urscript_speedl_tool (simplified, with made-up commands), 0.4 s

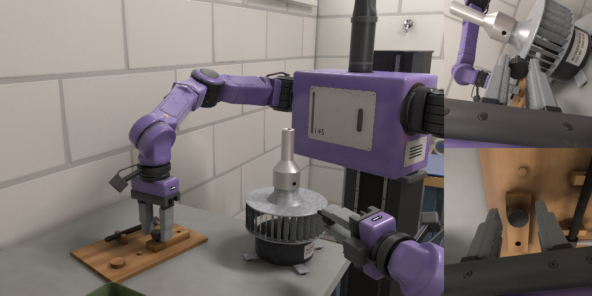R -141 390 814, 0 100 0, -84 0 54, 44. L 195 301 673, -42 0 91, 19 98 9, 23. Camera 440, 0 24 97, 100 0 0

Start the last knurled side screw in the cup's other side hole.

right: speedl(in_tool([0.000, 0.000, 0.000, 0.00, 0.00, -0.02]), a=5)
right: rq_move(245)
left: speedl(in_tool([0.000, 0.000, 0.000, 0.00, 0.00, 0.00]), a=5)
left: rq_move(255)
